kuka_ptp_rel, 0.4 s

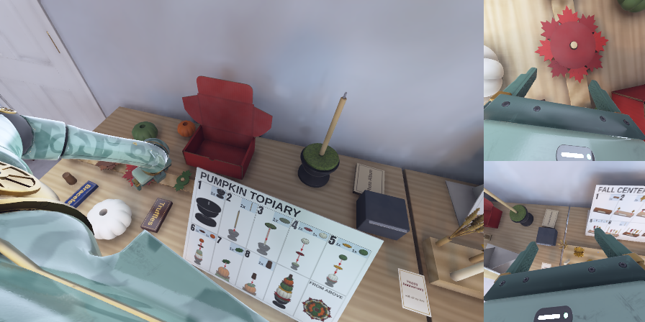R joints 89 61 -76 84 -104 72 -34, 599 -346 1211, 53 36 -76, 57 -82 0, 110. L joints 33 72 -75 92 57 -73 -33, 322 556 837, 7 46 -89, 99 -13 1, 101. Torso joints 443. Base. Head 33 50. Camera 100 42 1476, 54 35 -77, 54 -84 0

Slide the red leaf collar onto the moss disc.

R: PTP_REL {A1 0.00, A2 0.05, A3 0.01, A4 0.07, A5 0.00, A6 0.00, A7 0.03}
R: GRIP(109.6)
L: PTP_REL {A1 -0.38, A2 -3.09, A3 -0.08, A4 -6.41, A5 -1.70, A6 3.82, A7 -2.81}
